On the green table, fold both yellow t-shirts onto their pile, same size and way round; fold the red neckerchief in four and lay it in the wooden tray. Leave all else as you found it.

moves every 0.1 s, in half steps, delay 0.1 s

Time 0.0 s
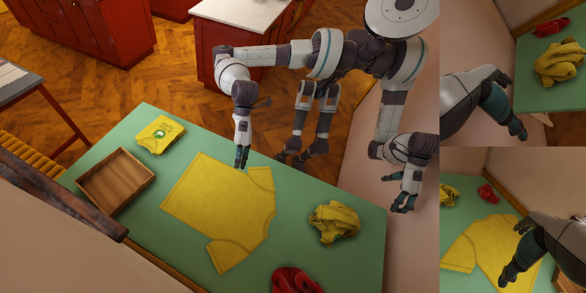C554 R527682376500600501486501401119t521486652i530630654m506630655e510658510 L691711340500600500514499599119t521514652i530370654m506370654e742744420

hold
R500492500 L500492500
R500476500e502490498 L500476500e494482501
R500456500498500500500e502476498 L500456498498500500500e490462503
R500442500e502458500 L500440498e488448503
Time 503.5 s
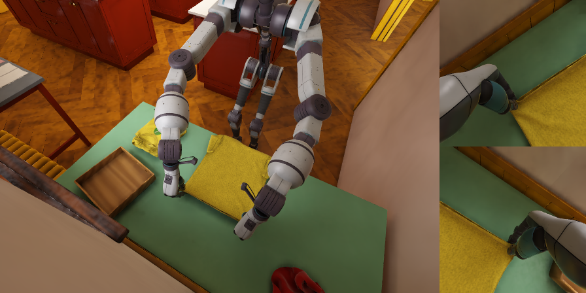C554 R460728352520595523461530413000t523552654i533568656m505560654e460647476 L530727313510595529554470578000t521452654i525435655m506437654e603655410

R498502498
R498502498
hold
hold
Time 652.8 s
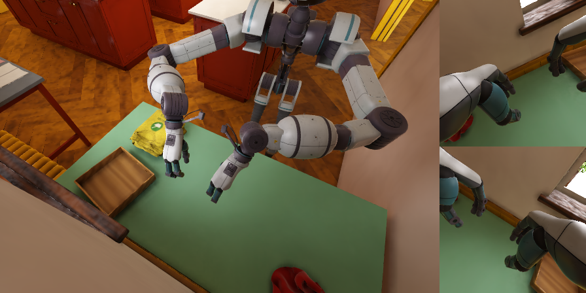C554 R471682356514599493468498405044t521526653i530590654m505591654e433651492 L506681334486599506549502587044t522474653i530410654m506409654e644630366

R588488476495494508500 L596490468490500497500e585490503
R586490474495494508500 L593492466490500497500e585492507
R584494469495492508500 L591496462490500497500e581494509
R581494465495492508500 L589496458492500497500e577494511
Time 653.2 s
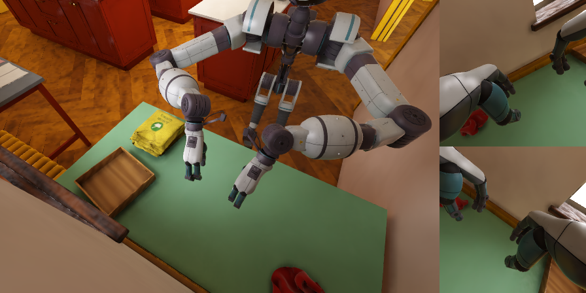C554 R488679351509599490473493404044t521526653i530590654m505591654e437652481 L525679327487599499549507587044t522474653i530410654m506409654e661629367

R579502461497492506500 L588500454494500497500e573496514
R579502457496492504500 L586500452496500498500e572498516
R576500455496492504500 L586502448496500498500e570498518
R576504455496492504500 L584506448496500498500e566500518
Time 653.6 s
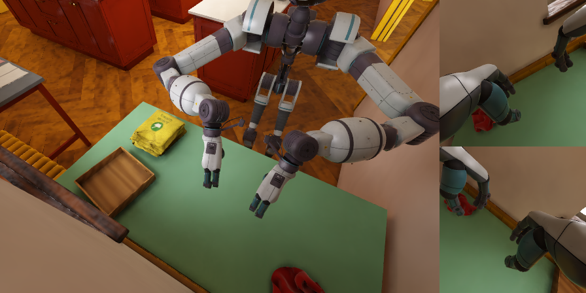C554 R503680342505599488479490403044t521526653i530590654m505591654e444654469 L543680317489599495549510586044t522474653i530410654m506409654e676628370

R576504455496492502500 L584506446496498498500e562500519
R576506453496492502500 L584506446e560502521
R576506451494492503500 L583510445496500498500e556502521
R576508447494492505500 L581510443e552502522
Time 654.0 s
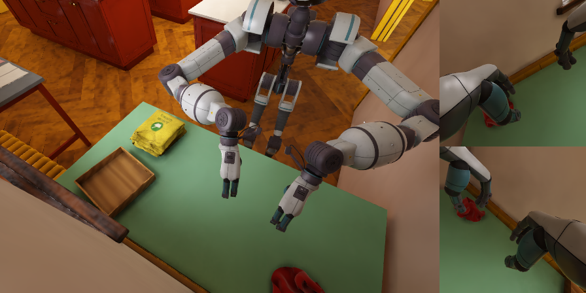C554 R519680333504599486484487402044t521526653i530590654m505591654e452656456 L559681306490599492549512586044t522474653i530410654m506409654e687628374

R574512447496492504500 L581514441496500498500e550504522
R573510443494492505500 L581514439496498500500e544504520
R573512441494490503500 L581516437496498500500e540504519
R571516440494490503500 L579518435496500498500e534504517
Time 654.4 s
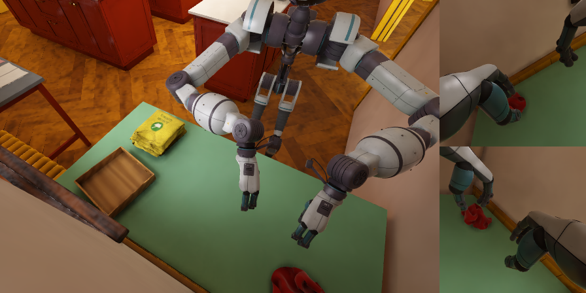C554 R533683321502599484491484402044t521526653i530590654m505591654e463657444 L576684294490599490549514586044t522474653i530410654m506409654e696629378

R569518438496492502500 L578522433496500498500e527506514
R568516434494492503500 L574522431494500499500e521506512
R568522432494492505500 L574526429e515510509
R566522430494492505500 L572526429496498500500e511510507
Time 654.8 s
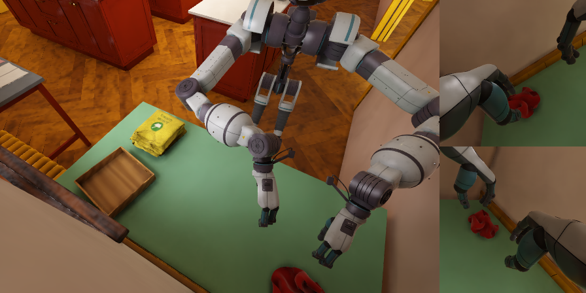C554 R547686308501598481497481402044t521526653i530590654m505591654e475657433 L591688280491599487549516586044t522474653i530410654m506409654e700630380

R555520441496494502500 L559522439496498500500e504508502
R538514454496496502500 L542518454
R518506474496498500500 L520508476
R503502492
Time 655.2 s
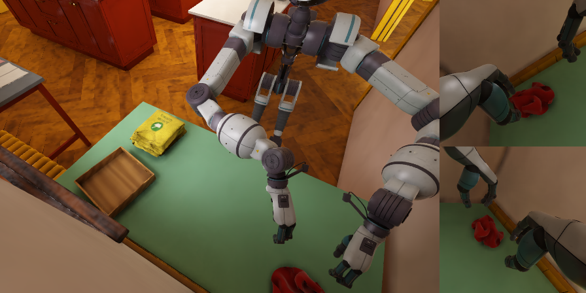C554 R556690299500598480500480402044t521526653i530590654m505591654e485658426 L600692270491599486549517586044t521474653i530410654m506409654e701632380

L500498500498500498500
L500500502
hold
L499506494500502500500t500496500i500503500m500504500
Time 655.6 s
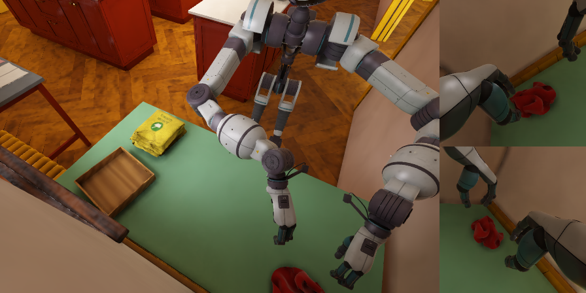C554 R555689299500598479500479402044t521526653i530590654m505591654e485658427 L600692271492598485549517586044t522474653i530410654m506409654e701632381

L497514486500504500500t500495500i500504500m500505500
L492526479500508500500i500504500
L489538469500512500500t500496500i500502500m500501500
L491548465500516500500t500501500m500501500
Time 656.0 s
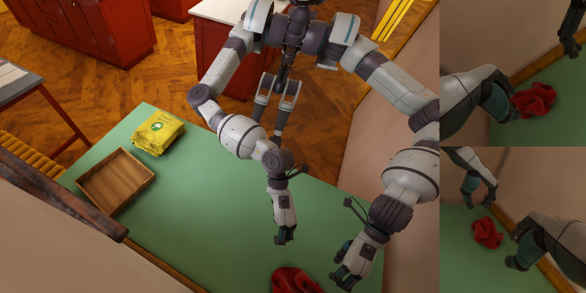C554 R556689299500598479500479402044t521526653i530590654m505591654e485658427 L599696267491599486553517583035t522469653i530414654m506414654e697634379

L491550465498516500500t500498500i500502500m500502500
L493552468498516500500t500501500i500501500m500501500
L492552473498516500500
L494554474498514500500m500499500e461530489
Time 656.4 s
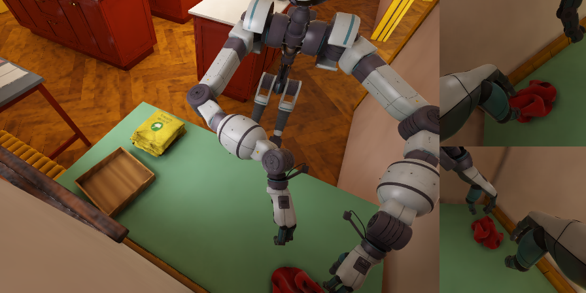C554 R556689299500598479500479402044t521526653i530590654m505591654e485658427 L597707260489599486562517576034t522469653i530415654m506415654e689640376

L494556478500512500500e461530491
L494556482500510500500e465532493
L497560486500508500500e468538497
L497554490e474534498
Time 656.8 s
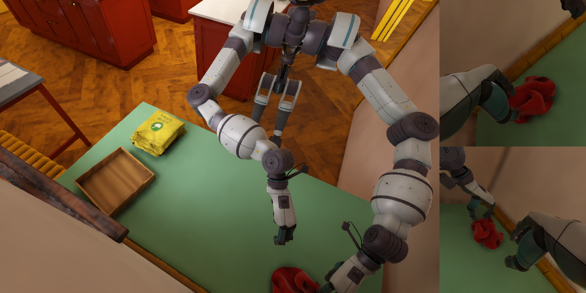C554 R556690299500598479500479402044t521526653i530590654m505591654e485658427 L596719257489599488568517571035t522470653i530415654m506414654e682647374

L499538490498502500500e480524500
L498528498e488516499
Le496508500
hold
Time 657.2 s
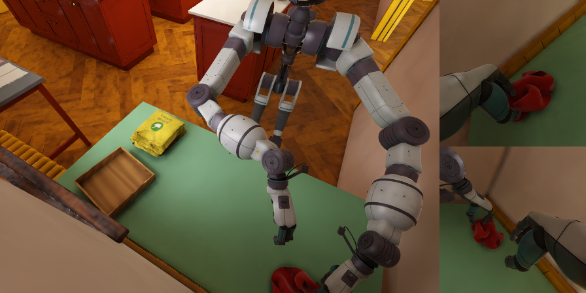C554 R556690299500598479500479402044t521526653i530590654m505591654e485658427 L596724256488598487569517570035t522470653i530415654m506414654e679651374

hold
L500502500
hold
L498506500
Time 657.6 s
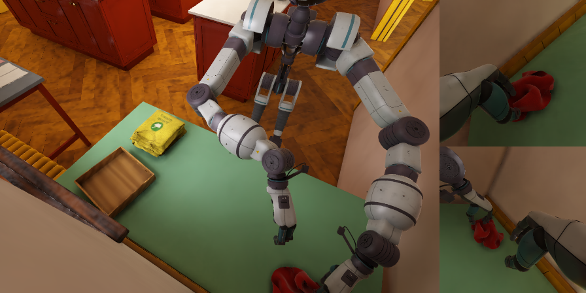C554 R556690299500598479500479402044t521526653i530590654m505591654e485658427 L596724256488598487569518570035t522470653i530415654m506414654e679651374

L498514500500502502500
L498518502
L498520500
L498516500
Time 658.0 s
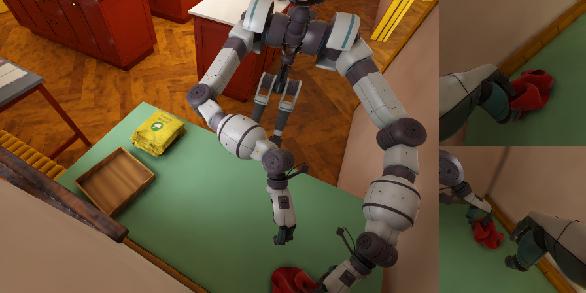C554 R556690299500598479500479402044t521526653i530590654m505591654e485658427 L595727256487598487569518570035t522470653i530415654m506414654e678653375

L498518502502500500500
L498512502
hold
hold
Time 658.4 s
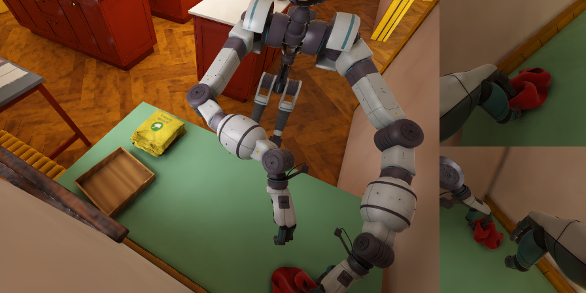C554 R556689299500598479500479402044t521526653i530590654m505591654e485658427 L595730256487598488569517570035t522470653i530415654m506414654e677654375

hold
hold
hold
L502498500
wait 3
Lt500499500i500501500m500502500
Lt500495500i500504500m500505500
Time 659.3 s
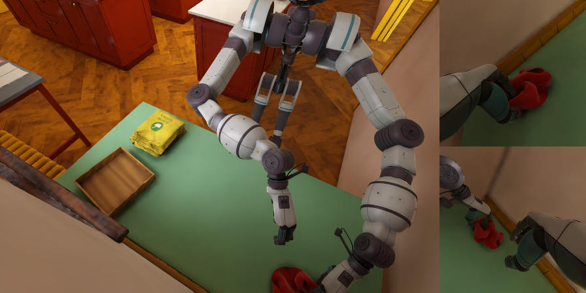C554 R556690299500598479500479402044t521526653i530590654m505591654e485658427 L595730256487598488569517570034t522470653i530415654m506415654e677654375

hold
Li500504500m500505500
Lt500496500i500504500m500505500
Li500504500m500505500
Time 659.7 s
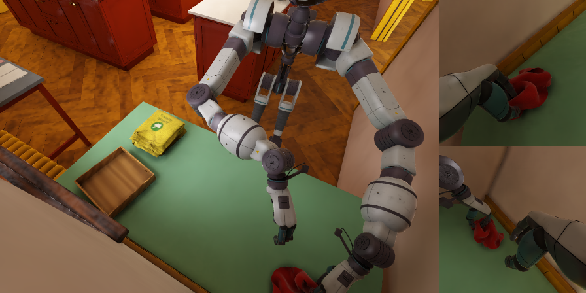C554 R556690299500598479500479402044t521526653i530590654m505591654e485658427 L595730256487598488569517570024t522465653i530420654m506421655e677654375

Lt500496500i500504500m500505500
Lt499496500i500504500m500505500
Lt499496500i500504500m500505500
Lt500496500i500504500m500505500
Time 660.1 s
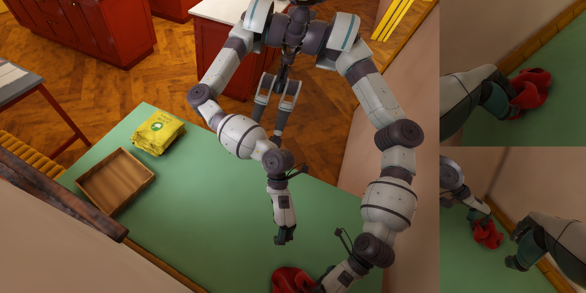C554 R556690299500598479500479402044t521526653i530590654m505591654e485658427 L595730256487598488569517570013t521460653i530425654m506427655e677654375

Lt500496500i500505500m500505500
Lt500496500i500505500m500505500
Lt500496500i500505500m500506500
Lt500496500i500505500m500506500
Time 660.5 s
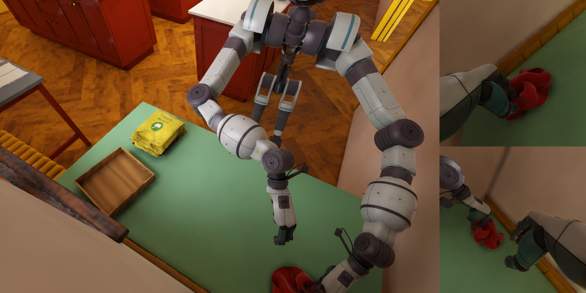C554 R556690299500598479500479402044t521526653i530590654m505591654e485658427 L595730256487598488569517570003t521455653i530431655m506433655e677654375

Lt500496500i500505500m500506500
Lt500496500i500505500
Lt500495500i500506499
Lt500494500
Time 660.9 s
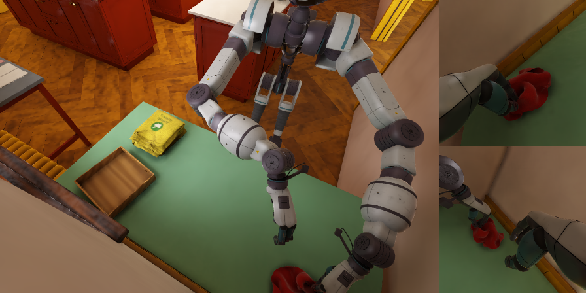C554 R556690299500598479500479402044t521526653i530590654m505591654e485658427 L595730256487598488569517570000t522453654i530435655m505439655e677654375

Lt500496499i500504499
Lt501490497i500508498m501504498
Lt501483494i499513496m501506497
Lt502477492i499516494m501507496
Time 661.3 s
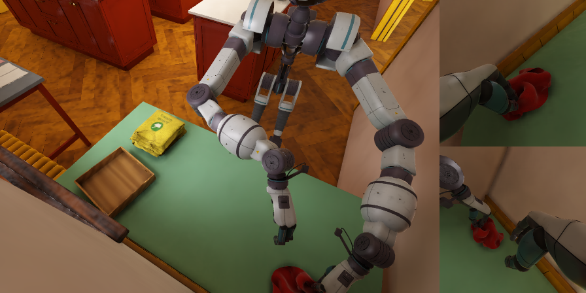C554 R556690299500598479500479402044t521526653i530590654m505591654e485658427 L595730256487598488569517570000t521453654i530436655m506439655e677654375

hold
hold
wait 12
R491498511500500498500 L500490500
R478494524499500494500 L500480502498500500500
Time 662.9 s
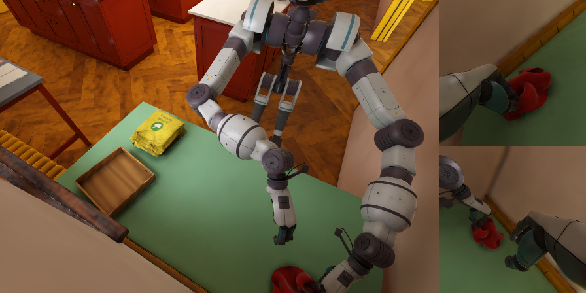C554 R555689299501598479500479402044t521526653i530590654m505591654e484658427 L595729256487598488569517570000t521453654i531437655m506440655e677654375

R459492542501502490500e449508537 L500464504498500502500
R450490553501504486500e440510547 L497454508498500502500e524474500
R445490557501506486500e436512554 L497448508496500502500e526468502
R447490557501504486500e441514557 L497446508496500502500
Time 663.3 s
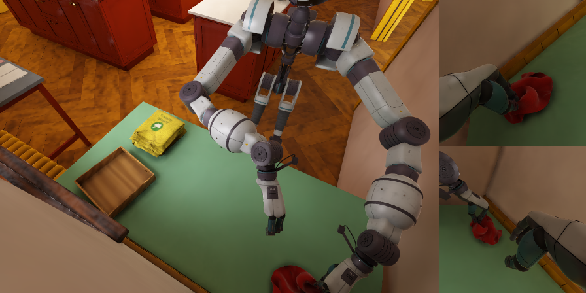C554 R547687309508597479496479402044t521526653i530590654m505591654e473660436 L595721257486598486569520570000t521453654i531437655m506440655e682649375

R449492555501504486500e443512557 L495452512
R450494553503504484500 L495450510498500504500
R450494551503504484500 L493450513
R450492551501504486500 L493448515498500502500
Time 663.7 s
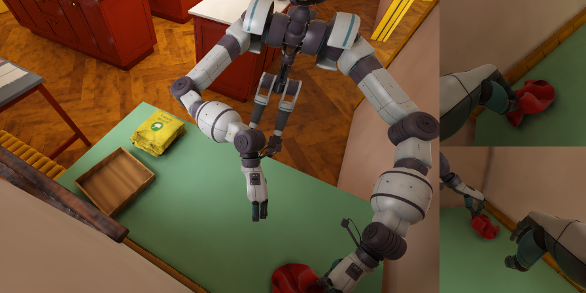C554 R537686319517596479491480402044t521526653i530590654m505591654e462663448 L594711259484598484569522569000t521453654i531437655m506440655e687645376

R452494550501504486500 L493444515498500502500
R454496550503504486500 L491448517498500502500
R456498546503504484500e459504558 L491446517498500504500
R458496544501504486500 L491446517496500504500
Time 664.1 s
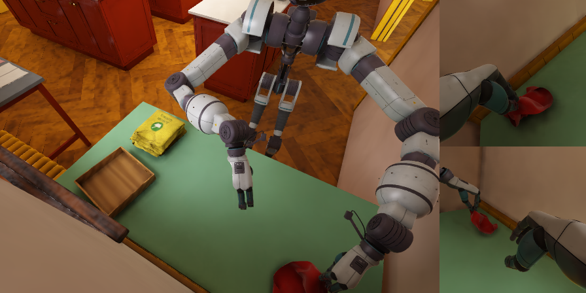C554 R528685329526594478486481403044t521526653i530590654m505591654e454665460 L592700262483597482568524569000t521453654i531437655m506440655e691640377

R458500544501504486500 L492448519e523472506
R462502544501504486500 L492448519496500502500e521472506
R459500542501504486500 L490444521496498504500e523474508
R461500542499504486500 L486444525496498504500e523480510
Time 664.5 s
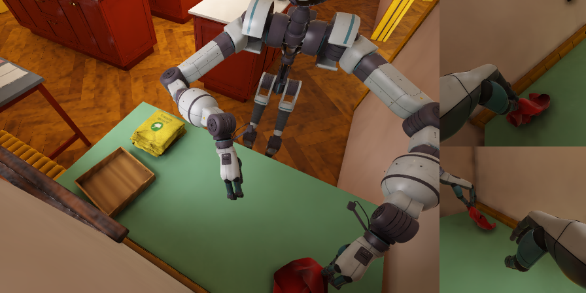C554 R520684338534591477482483403044t521526653i530590654m505591654e447666471 L590689266481596480567528569000t521453654i531437655m506440655e696635378

R463502541499504486500 L486446527496500504500e523480510
R463502541499504486500 L485444529496500504500e523480510
R463502541501502488500 L483442532496498504500e523480510
R463504541501504488500 L481442534494498505500e521482510
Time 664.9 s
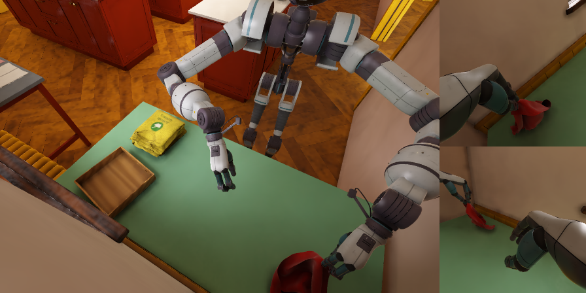C554 R513685346542588476477484404044t521526653i530590654m505591654e442667483 L587678272478595477565532569000t521453654i531437655m506440655e700631380

R465500539499504486500 L481442536495498507500e521482510
R467500537499504486500 L479440538
R467504537501504486500 L480446542496500504500
R467502535499504488500 L475442540494500505500
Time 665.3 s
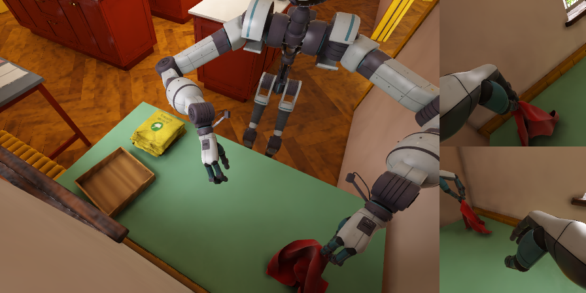C554 R507685354549583474473486405044t521526653i530590654m505591654e438667495 L583666279475593473564537568000t521453654i531437655m506440655e704628382

R467502535499504488500 L475442540496498504500
R471502535499504486500 L476442542496498504500
R471500533501504486500 L476444544496500504500
R471502533501504486500 L478446544496500504500e508484505
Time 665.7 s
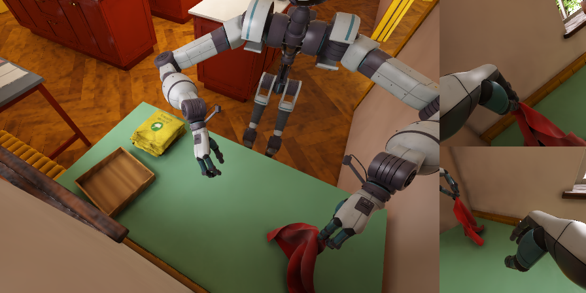C554 R501685360555578472469488406044t521526653i530590654m505591654e435666506 L578655287473591470562541567000t521453654i531437655m506440655e706626383

R472500529499504486500 L476444542494498505500e506482503
R474504528499504488500 L476446542494498505500
R474504526499504488500e490484543 L474450542496500504500
R476500524499504486500 L475448540496500504500
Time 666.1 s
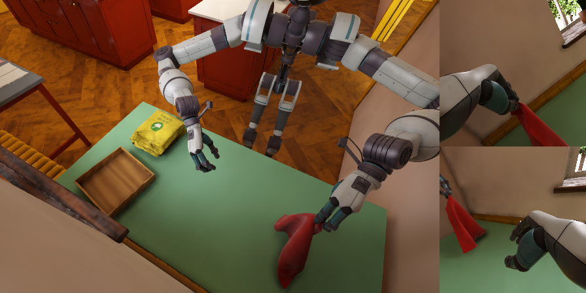C554 R496685366561573469465490407044t521526653i530590654m505591654e433663515 L573644296470589466560545566000t521453654i531437655m506440655e707623384

R476500522499504486500 L475450540496498504500
R478504522499504488500 L475452540494498505500
R478504520499504490500 L474450542494498505500
R480504520497504490500 L474452542496498504500
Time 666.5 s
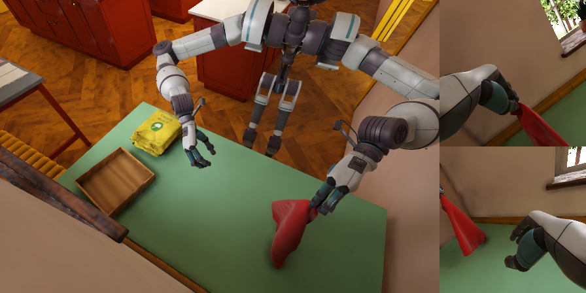C554 R492685370566568467462492408044t521526653i530590654m505591654e431661522 L568634304468587463557549566000t521453654i531437655m506440655e707621383

R480504520497502488500 L472452543496498504500
R480506522497502488500 L474456542496498504500e492486495
R480506520499504488500 L472454545494498505500e492484495
R482508520499504490500 L474454544494498505500e485480493
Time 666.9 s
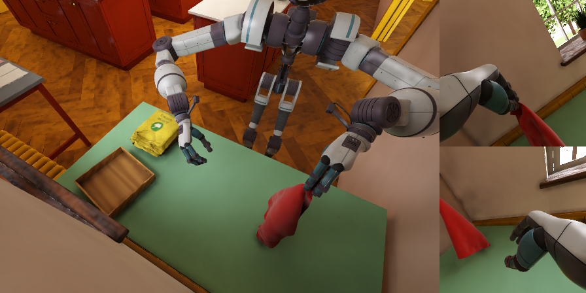C554 R488686374570562464459493409044t521526653i530590654m505591654e431658529 L562625312466585459555553565000t521453654i531437655m506440655e705619382

R481506518497504490500 L472454545494498503500
R481508518497504490500 L470456545496498502500
R483510516499504488500 L468456545496498504500
R483508516499504488500 L470456545494498505500
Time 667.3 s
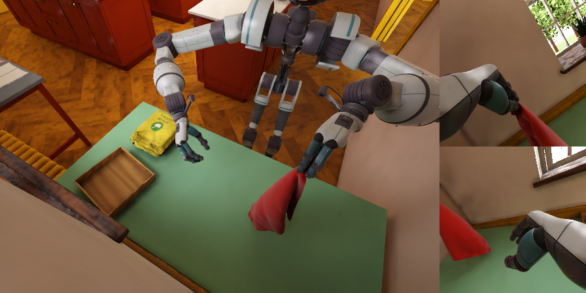C554 R484687378573556461456495410044t521526653i530590654m505591654e430656534 L557615321464582456552557564000t521453654i531437655m506440655e701615380

R485510515497504488500 L470458545494498505500
R485508513497504490500 L470458547
R485510513497502490500 L470458547496498502500e473476488
R487508511497502488500 L466458549494498505500e471474488
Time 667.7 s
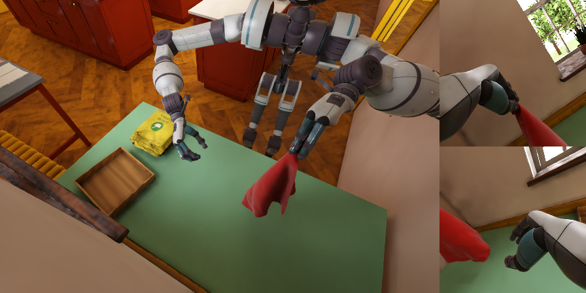C554 R481688380576550458454497411044t521526653i530590654m505591654e430655538 L551607330463580453550560563000t521453654i531437655m506440655e696612378

R487510511499504488500 L466460549494498505500
R489508509499504490500 L468462547496498504500
R491508507499504492500 L473466538496498502500
R494506505497502494500 L480476528496498502500
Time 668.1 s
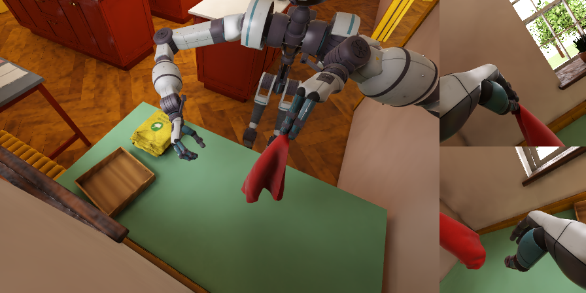C554 R479690382578544456451499413044t521526653i530590654m505591654e431655541 L544599339461577450547563561000t521453654i531437655m506440654e689608376

R498504500500502496500 L489488517
hold
R500498498500500500500
hold
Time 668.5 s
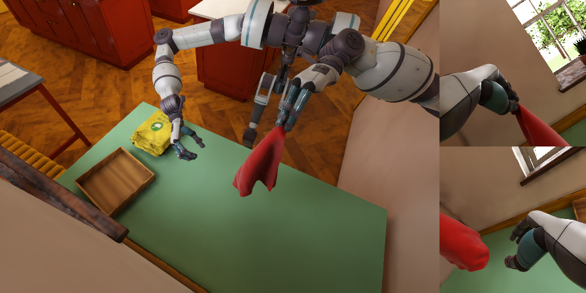C554 R479690382579542455451500413044t521526653i530590654m505591654e431655541 L543597341461577449547564561000t521453654i531437655m506440654e688607375

hold
hold
hold
hold
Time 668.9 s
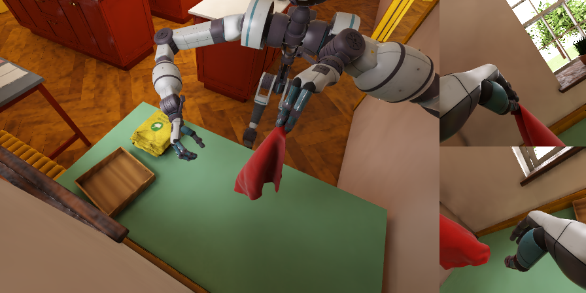C554 R479690382579543455451500413044t521526653i530590654m505591654e431655541 L543597341461577449547564561000t521453654i531437655m506440654e688607375

hold
hold
hold
hold
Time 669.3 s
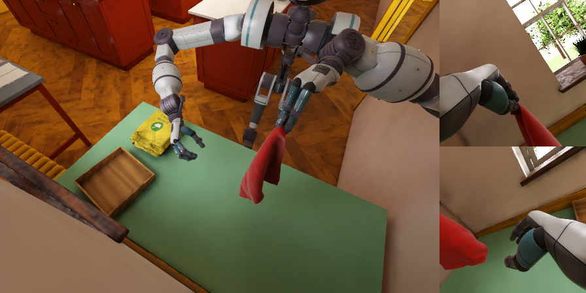C554 R479690382579543455451500413044t521526653i530590654m505591654e431655541 L543597341461577449547564561000t521453654i531437655m506440654e688607375

hold
hold
hold
hold
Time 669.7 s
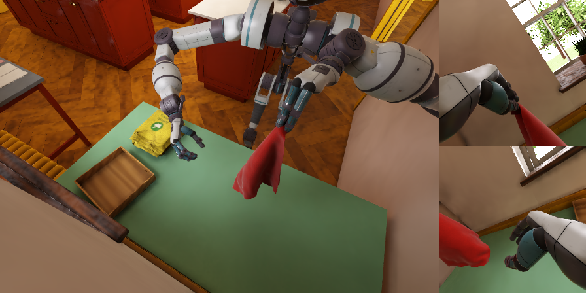C554 R479690382579543455451500413044t521526653i530590654m505591654e431655541 L543597341461577449547564561000t521453654i531437655m506440654e688607375

hold
hold
hold
hold
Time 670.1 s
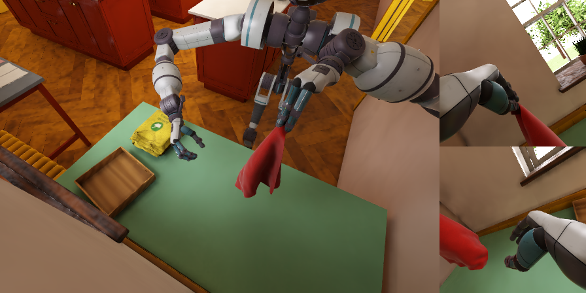C554 R479690382579543455451500413044t521526653i530590654m505591654e431655541 L543597341461577449547564561000t521453654i531437655m506440654e688607375

hold
hold
hold
hold
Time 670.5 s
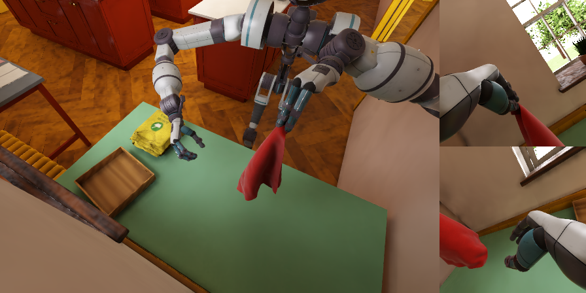C554 R479690382579543455451500413044t521526653i530590654m505591654e431655541 L543597341461577449547564561000t521453654i531437655m506440654e688607375

hold
hold
hold
hold
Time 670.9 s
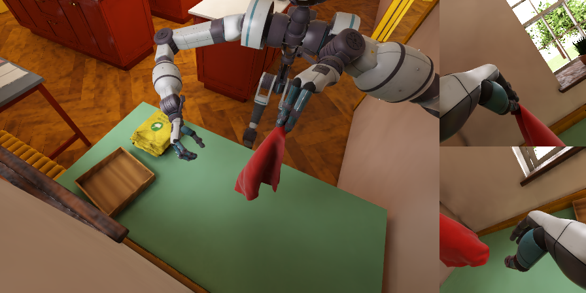C554 R479690382579543455451500413044t521526653i530590654m505591654e431655541 L543597341461577449547564561000t521453654i531437655m506440654e688607375

hold
hold
hold
hold
